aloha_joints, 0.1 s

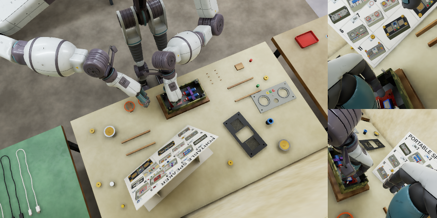R joints 38 78 -47 139 55 -55 28, 440 -236 193, -1 0 -100, 82 57 0, 119, tips 21 -14 152, 30 130 154, 6 130 155. L joints 29 15 -55 119 -4 -103 55, 488 -59 53, -5 6 -100, -100 -5 5, 15, tips 22 -33 153, 23 -81 155, 9 -55 81. Torso joints 568. Base. Camera 861 -262 1185, -29 12 -95, 41 91 -1
[0.505, 0.267, -0.954, 2.075, -0.068, -1.798, 0.967, 0.12, 0.022, -0.033, 0.153, 0.023, -0.081, 0.155, 0.009, -0.055, 0.081, 0.665, 1.353, -0.824, 2.427, 0.964, -0.951, 0.494, 1.00, 0.021, -0.014, 0.152, 0.030, 0.130, 0.154, 0.006, 0.130, 0.155, 0.568, 0.000, 0.000, 0.000]

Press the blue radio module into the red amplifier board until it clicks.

[0.482, 0.301, -0.949, 2.108, -0.064, -1.716, 0.968, 0.10, 0.022, -0.035, 0.153, 0.023, -0.081, 0.155, 0.009, -0.055, 0.086, 0.664, 1.352, -0.825, 2.426, 0.964, -0.952, 0.494, 1.00, 0.021, -0.013, 0.152, 0.030, 0.130, 0.154, 0.006, 0.130, 0.155, 0.568, 0.000, 0.000, 0.000]
